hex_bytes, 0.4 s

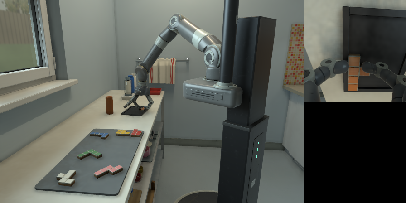R -77 453 1499, -3 100 2, -96 -3 28, 23, tips 0 -24 158, 30 123 158, 0 22 160, -30 123 158. Camera 479, 0 26 97, 100 1 0

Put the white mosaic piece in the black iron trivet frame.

8FB7F66C675979A781CE58007D97FF8008107F680082E8018008117F5
